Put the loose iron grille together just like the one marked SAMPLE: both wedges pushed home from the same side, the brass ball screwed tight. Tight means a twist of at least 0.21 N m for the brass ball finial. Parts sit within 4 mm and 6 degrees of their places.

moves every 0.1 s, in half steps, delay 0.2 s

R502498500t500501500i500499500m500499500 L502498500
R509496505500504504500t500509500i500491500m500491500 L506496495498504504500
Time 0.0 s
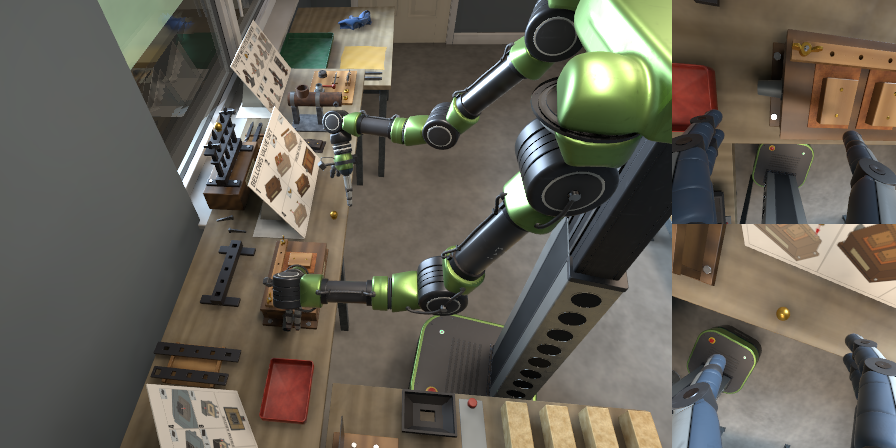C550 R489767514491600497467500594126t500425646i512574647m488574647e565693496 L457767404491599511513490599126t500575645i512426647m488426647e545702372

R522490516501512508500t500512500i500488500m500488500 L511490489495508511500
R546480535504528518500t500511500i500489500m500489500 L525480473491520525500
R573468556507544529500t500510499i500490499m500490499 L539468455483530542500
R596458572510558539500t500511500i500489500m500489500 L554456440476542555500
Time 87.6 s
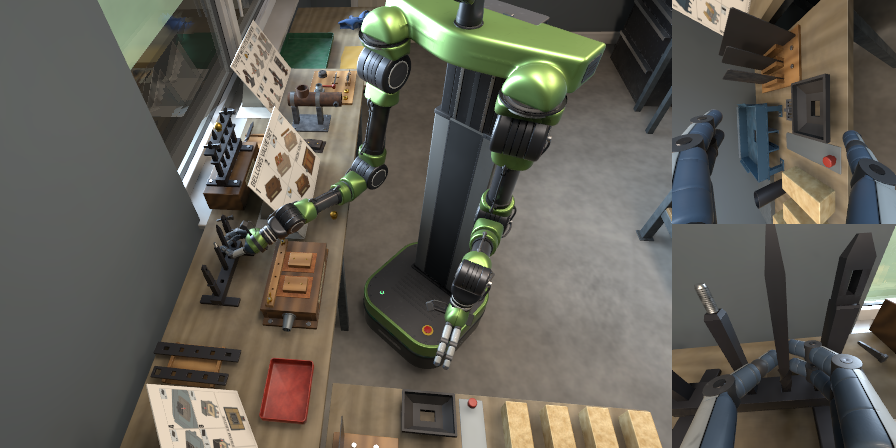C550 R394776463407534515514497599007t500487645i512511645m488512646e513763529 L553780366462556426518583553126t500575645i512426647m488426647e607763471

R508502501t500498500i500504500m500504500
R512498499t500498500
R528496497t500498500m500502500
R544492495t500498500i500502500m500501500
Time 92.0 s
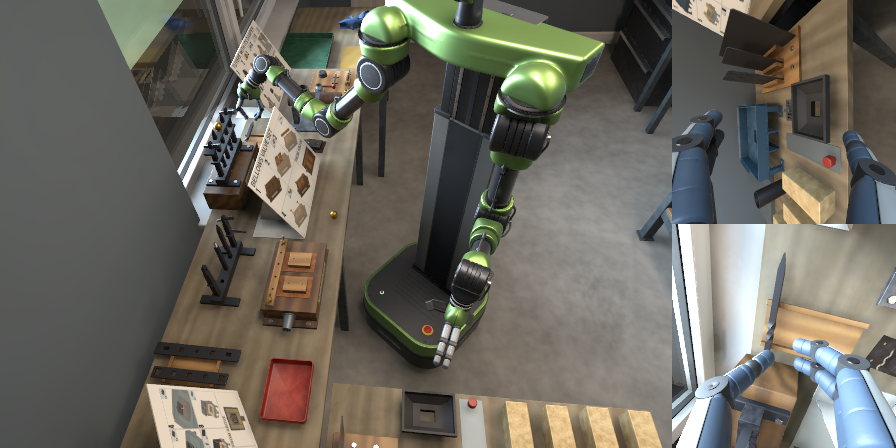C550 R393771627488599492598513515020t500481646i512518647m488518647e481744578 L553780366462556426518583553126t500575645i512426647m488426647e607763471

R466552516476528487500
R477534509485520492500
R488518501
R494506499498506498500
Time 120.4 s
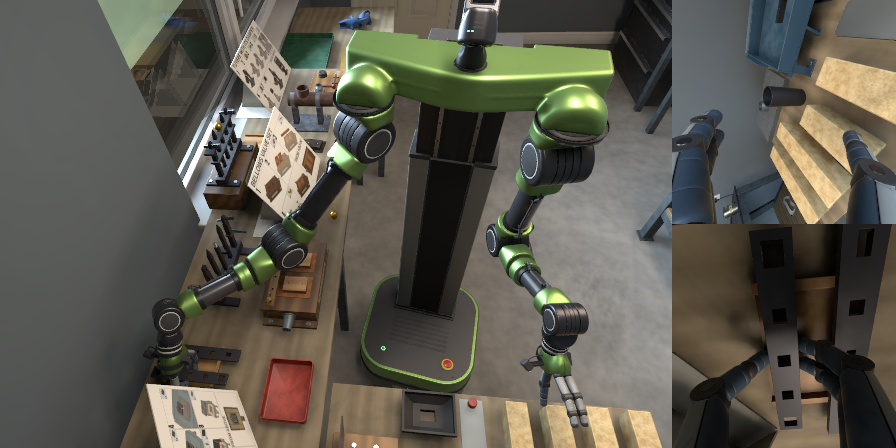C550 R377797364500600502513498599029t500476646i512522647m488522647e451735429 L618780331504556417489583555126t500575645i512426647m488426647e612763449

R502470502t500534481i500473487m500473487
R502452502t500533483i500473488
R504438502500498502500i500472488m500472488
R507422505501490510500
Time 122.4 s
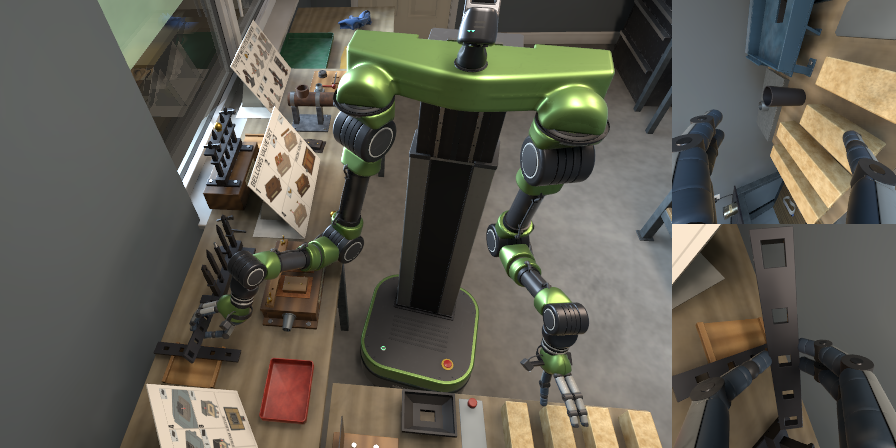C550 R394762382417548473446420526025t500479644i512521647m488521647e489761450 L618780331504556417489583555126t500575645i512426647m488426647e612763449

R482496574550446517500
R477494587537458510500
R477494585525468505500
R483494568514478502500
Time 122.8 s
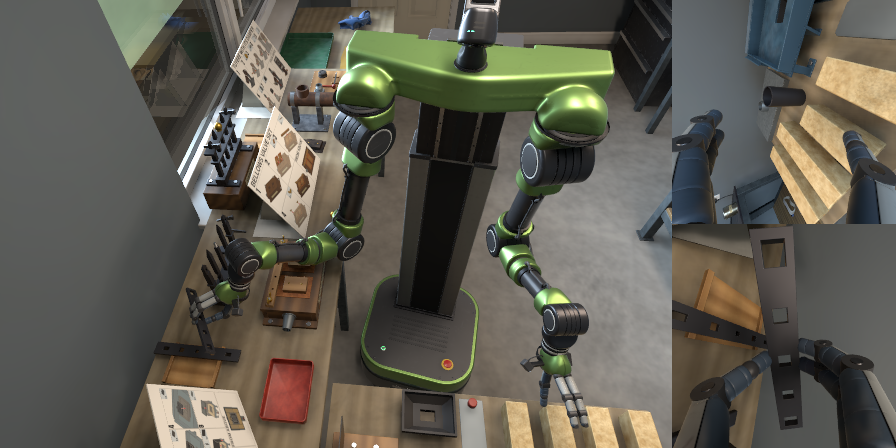C550 R392762392423548458457412479025t500479644i512521647m488521647e490762453 L618780331504556417489583555126t500575645i512426647m488426647e612763449

R489494545510488501500
R497494525504494500500
R499496510502498500500
R502496504
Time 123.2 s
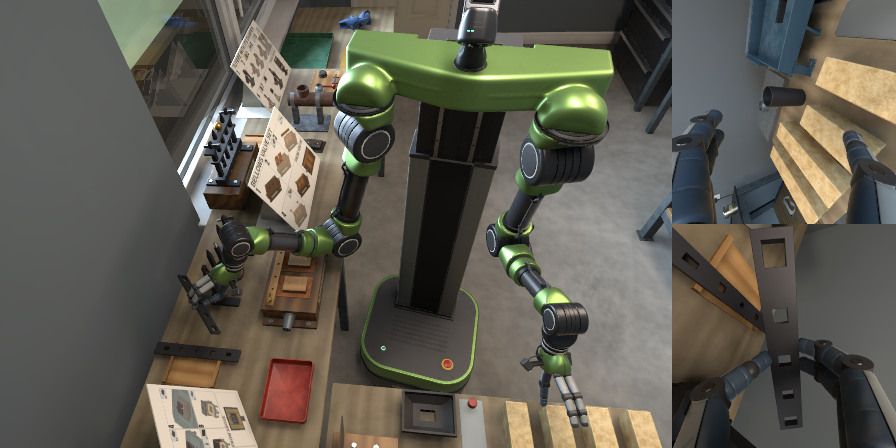C550 R388762403428551452461414466025t500479644i512521647m488521647e489762456 L618780331504556417489583555126t500575645i512426647m488426647e612763449

hold
Rt500531485i500471487m500471487
L502498502
R502488502e500492500 L502492502e500492500
R502476502e500480500 L502480502e500480500
R502460502e500464500 L502464502e500464500
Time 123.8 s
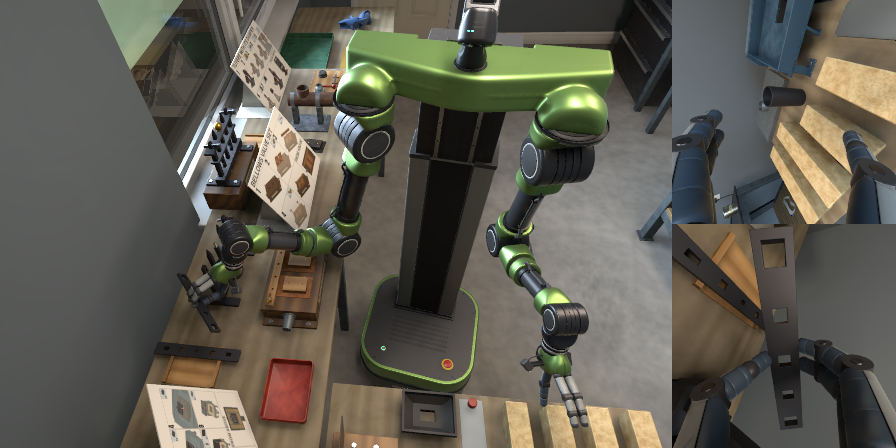C550 R388762403429552452461415465025t500479644i512521647m488521647e488762456 L618780331504556417489583555126t500575645i512426647m488426647e612763449

R502446502e498454498 L502448502e500454498
R504436502e496448496 L502438502e499450494
R504434502e494448497 L502438502e501450494
R502440502e496450498 L502444502e500450496
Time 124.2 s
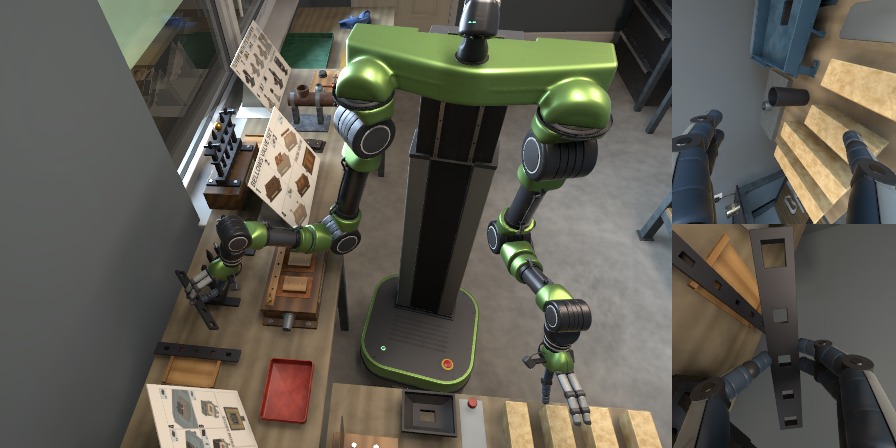C550 R388757403429552452461415465025t500479644i512521647m488521647e488757456 L618774331504556417489583555126t500575645i512426647m488426647e612758448

R502444502e498450498 L502448502e500450498
R502448502e500450500 L502450502e500450498
R502448502e500450500 L502450502e500450500
R502450502e502450500 L502452502e500450500
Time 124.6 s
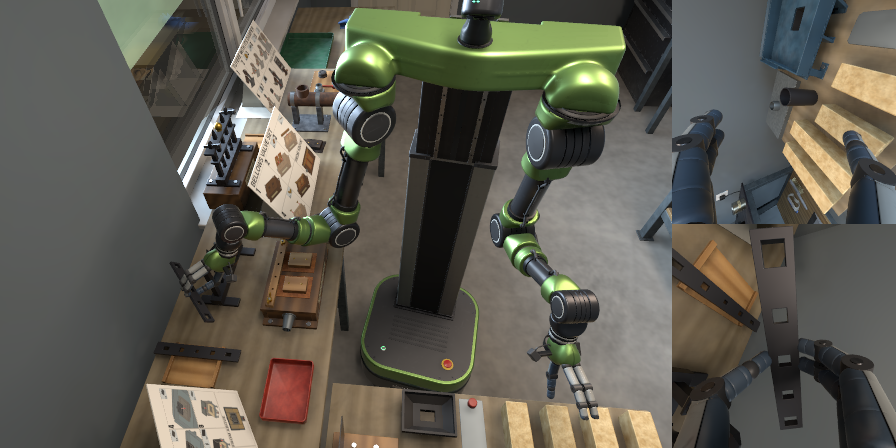C550 R388746403429552452461415465025t500479644i512521647m488521647e487748456 L618764331504556417489583555126t500575645i512426647m488426647e612749448

R504448502e500450500 L502450502e500450500
R504446502e500450500 L502450502e500450498
R504446502e500450500 L502450502e500450500
R502454502e502450502 L502458500e500450502
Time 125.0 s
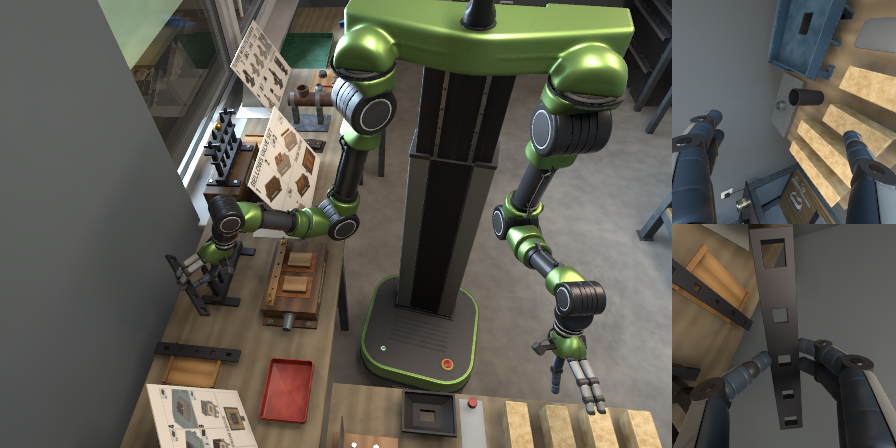C550 R388737403429552452461415465025t500479644i512521647m488521647e487739456 L618755331504556417489583555126t500575645i512426647m488426647e612740448

R502468502e506458503 L502470502e500456504
L502486502
hold
hold
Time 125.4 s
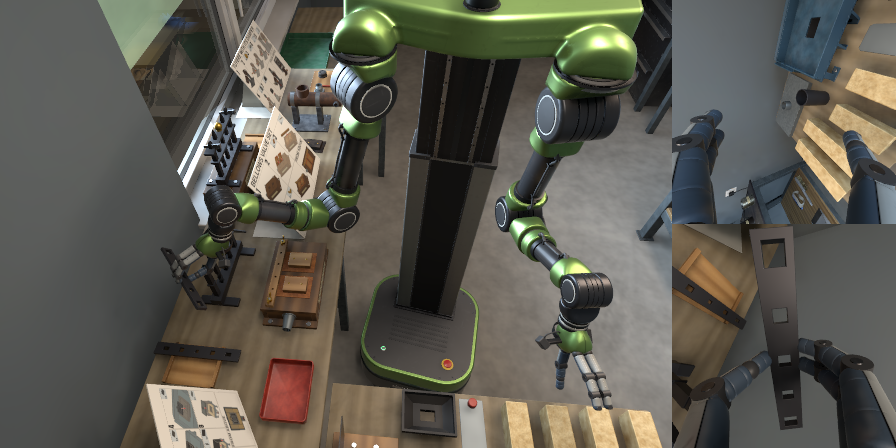C550 R388730403429552452461415465025t500479644i512521647m488521647e488730456 L618748331504556417489583555126t500575645i512426647m488426647e612732448

hold
hold
R507496507506494503500
R511500513513486505500
R521504524527470509500
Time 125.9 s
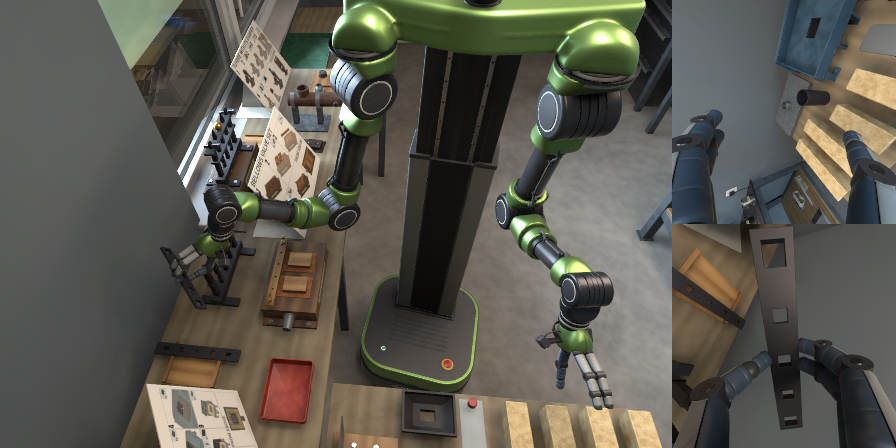C550 R388730403429552452461415465025t500479644i512521647m488521647e488729456 L618747331504556417489583555126t500575645i512426647m488426647e612730449

R528510533540456514500t500530486m500471486
R535512540552446518500
R537512544559438520500
R539512548560436520500
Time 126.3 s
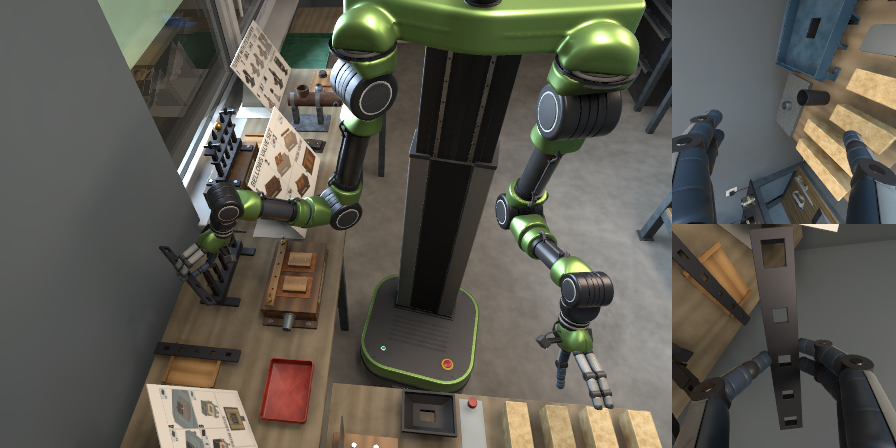C550 R391731406434555449472419448025t500479644i512521647m488521647e490730458 L618747331504556417489583555126t500575645i512426647m488426647e612730449

R538512550560434518500
R538514552560432516500
R534512555560430514500
R533512559557428510500
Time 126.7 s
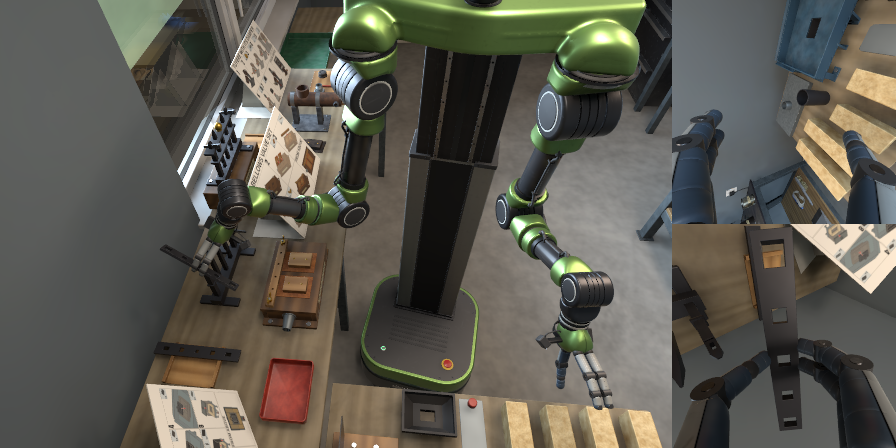C550 R398734414447567448507442419025t500478645i512521647m488520646e495731460 L618747331504556417489583555126t500575645i512426647m488426647e612730449

R529510561555426506500
R527510565554424500500
R526510568552424496500
R524512570551424492500
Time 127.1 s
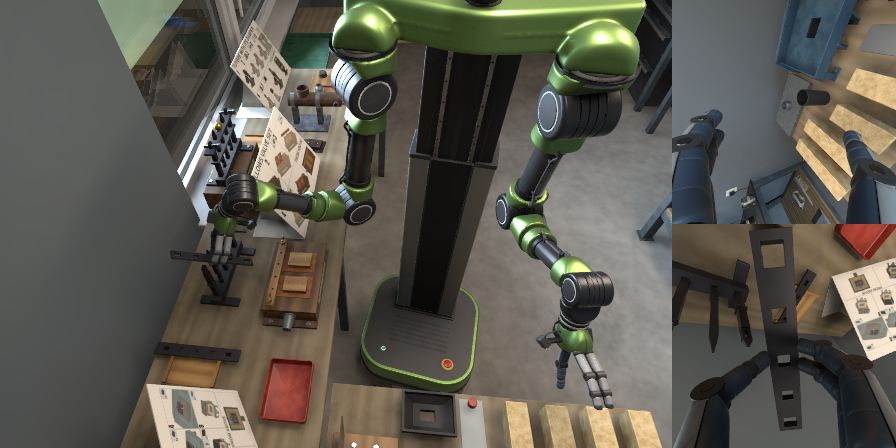C550 R403737424464581454548474416025t500478645i512521647m488520646e500731463 L618747331504556417489583555126t500575645i512426647m488426647e612730449

R522514570551424490500
R518512568549426489500
R515512565545430489500
R512512557539440490500
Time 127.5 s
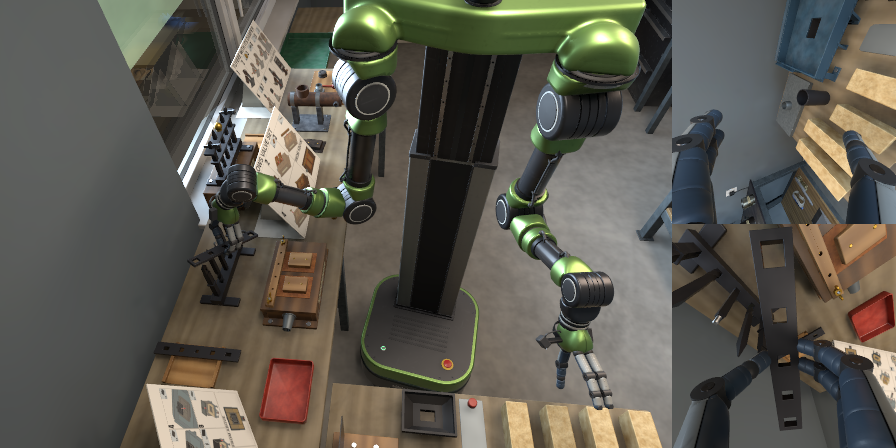C550 R408740436486595471582494442025t500478645i512521647m488521646e500731464 L618747331504556417489583555126t500575645i512426647m488426647e612731448

R509510547531450493500
R506506536522466496500
R505502524514478496500
R503500512508488497500
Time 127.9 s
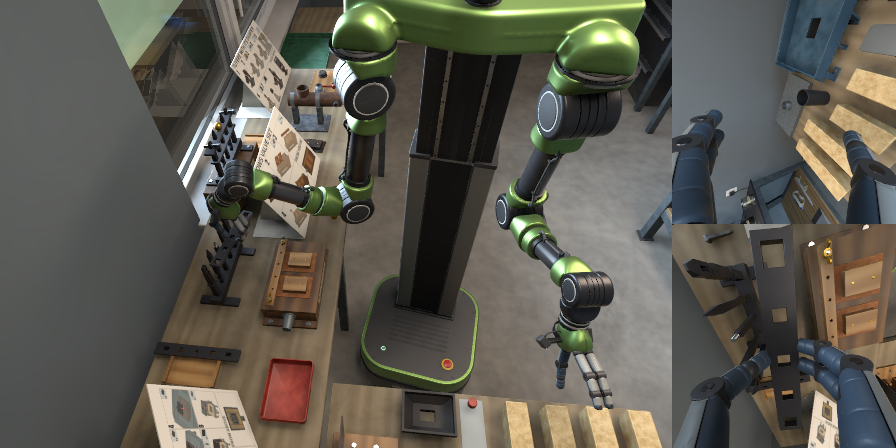C550 R410743447499600493597499477025t500478645i512521647m488521646e499731464 L618747331504556417489583555126t500575645i512426647m488426647e612731448

R503498506
hold
hold
hold
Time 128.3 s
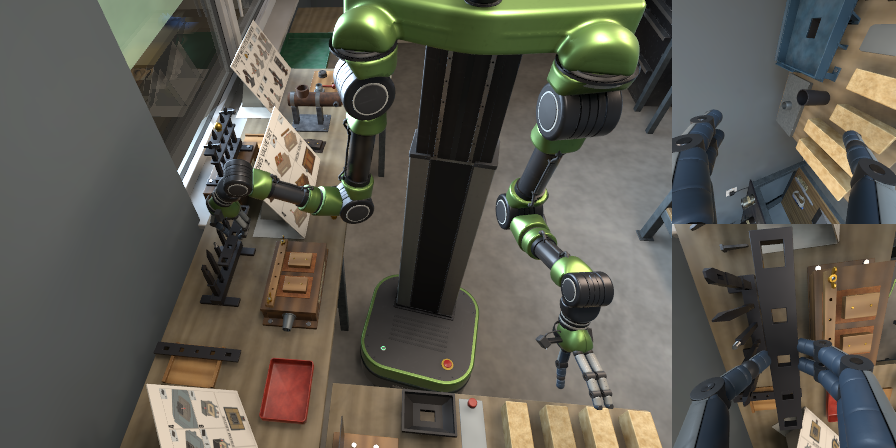C550 R410744450502600500599498487025t500478645i512521647m488521646e499731464 L618747331504556417489583555126t500575645i512426647m488426647e612730448

R496496502
R484496504
R464494506
R449494508502498500500
R435494509
R431496510
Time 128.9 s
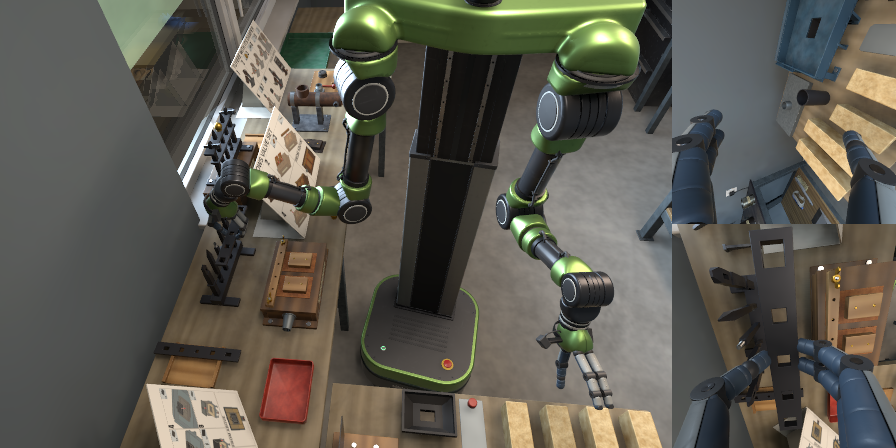C550 R407744450502600500599498487025t500478645i512521647m488521646e497731464 L618747331504556417489583555126t500575645i512426647m488426647e612730448

R439502509
R453506507500500500500
R474514505
R488518503
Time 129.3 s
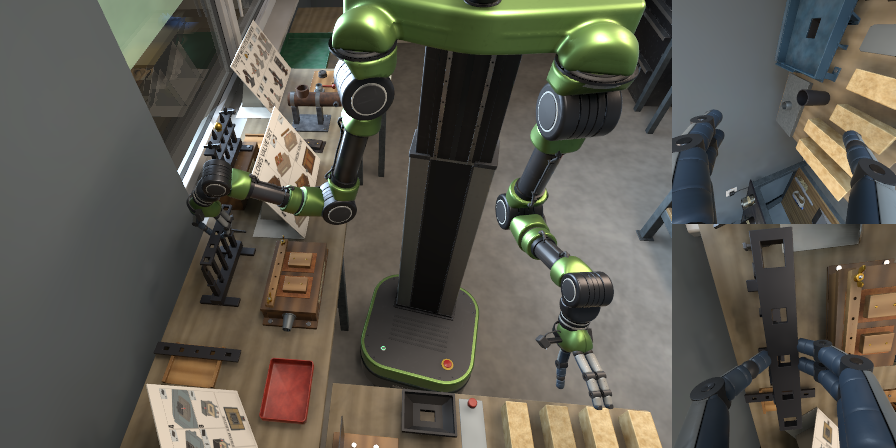C550 R395744451502600501599498488025t500478645i512521647m488521646e486729462 L618747331504556417489583555126t500575645i512426647m488426647e612730448

R498522502
R502524502
R504524502
R504526502
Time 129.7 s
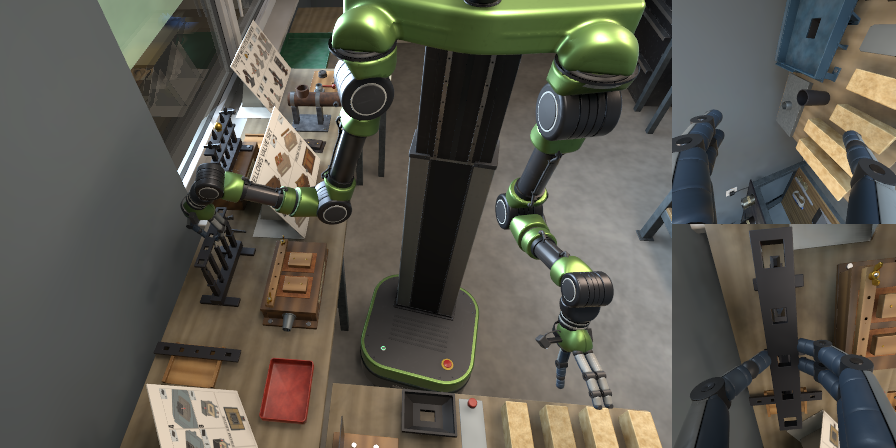C550 R391748452503600501599497488025t500478645i512521647m488521646e484729462 L618747331504556417489583555126t500575645i512426647m488426647e612730449

R502524502
R502524502
R502524502
R504522502
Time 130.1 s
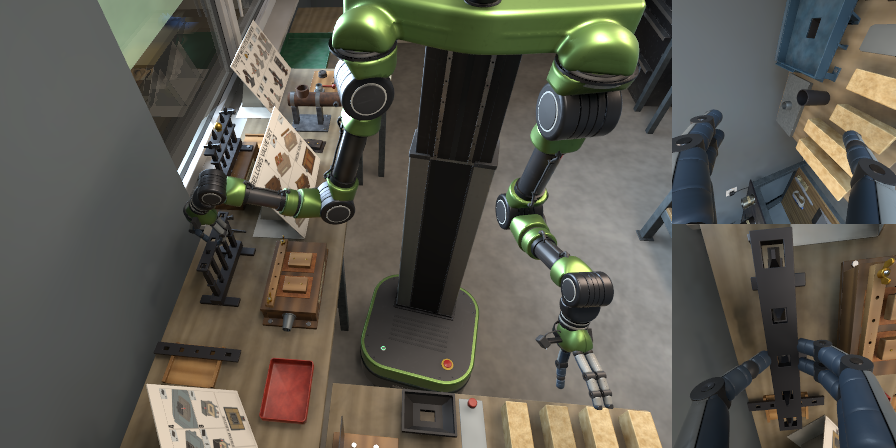C550 R391753452503600501599497488025t500478645i512521647m488521646e486729462 L618747331504556417489583555126t500575645i512426647m488426647e612730448

R502518502
R502516502
R502514502
R502512502
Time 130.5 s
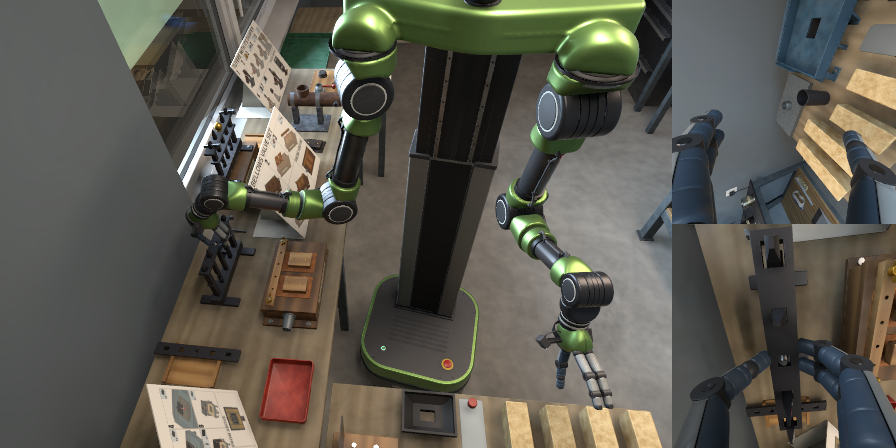C550 R391758452503600501599497488025t500478645i512521647m488521646e488729463 L618747331504556417489583555126t500575645i512426647m488426647e612731448

R502508502
R502504502
hold
hold
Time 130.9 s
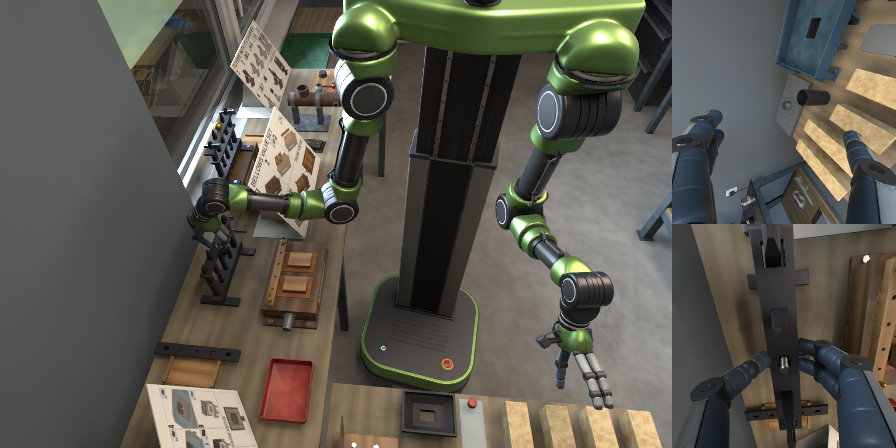C550 R391761452503600501599497488025t500478645i512521647m488521646e489730463 L618747331504556417489583555126t500575645i512426647m488426647e612730448

R504496502
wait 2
R502500502
R502508502
R502520502
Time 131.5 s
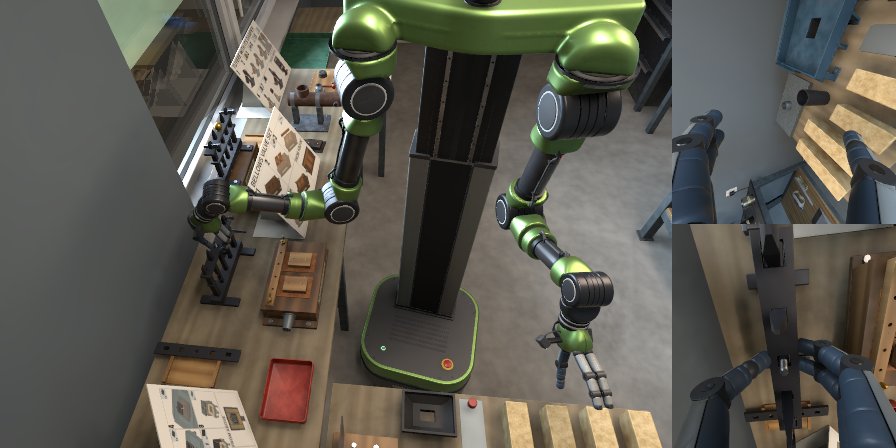C550 R391761452503600501599498488025t500478645i512521647m488521646e489730463 L618747331504556417489583555126t500575645i512426647m488426647e612730448

R502530502500498500500
R502536502
R502538502
R502534504
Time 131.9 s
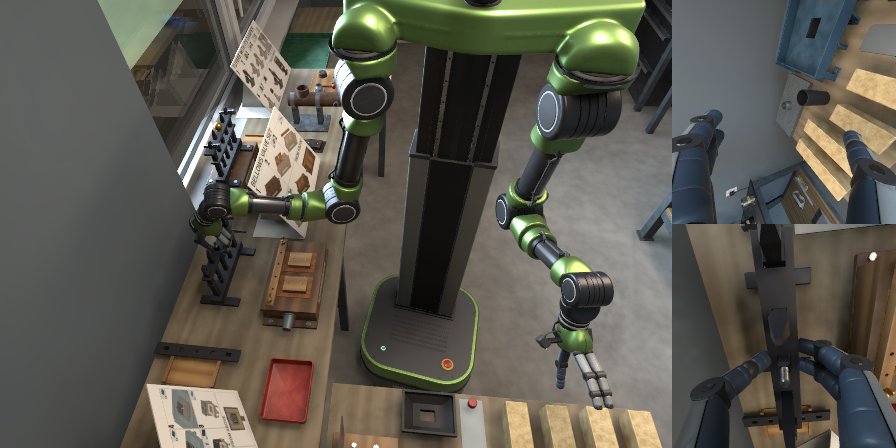C550 R391766452503600501599497488025t500478645i512521647m488521646e490730463 L618747331504556417489583555126t500575645i512426647m488426647e612730448

R502526504
R502516502
hold
R502500502
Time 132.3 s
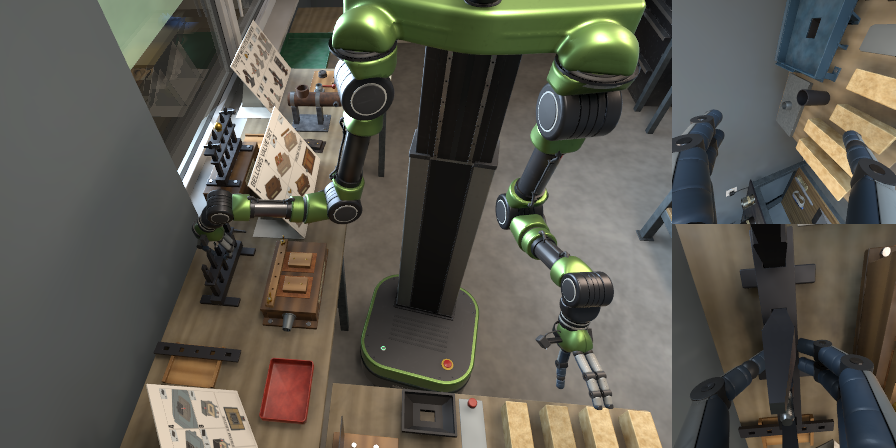C550 R391772452503600501599497489025t500478645i512521647m488521646e491730463 L618747331504556417489583555126t500575645i512426647m488426647e612731448

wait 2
R502498502t500516495i500485495m500485495
R502496502t500501500i500499500m500499500
Rt500499500i500501500m500501500
R502494502t500498500i500503500m500503500
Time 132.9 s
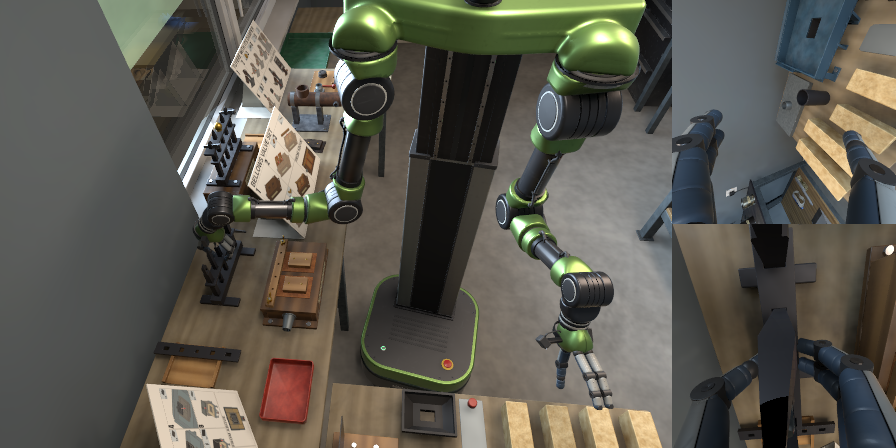C550 R391773452503600501599497489026t500478645i512521647m488521646e492730463 L618747331504556417489583555126t500575645i512426647m488426647e612730449

R502492502t500497500i500503500m500503500
R502486502t500492500i500509500m500508500
R502472502t500490500i500509500m500509500
R502452502t500493500
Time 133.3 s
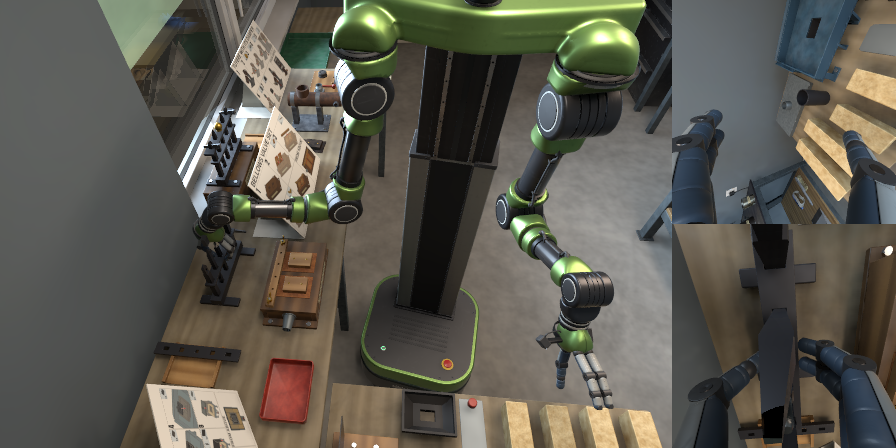C550 R391773452503600501599498489032t500475645i512524647m488524647e492730463 L618747331504556417489583555126t500575645i512426647m488426647e612730448

R502428502
R502408502
R502396502
R504394502498502498500
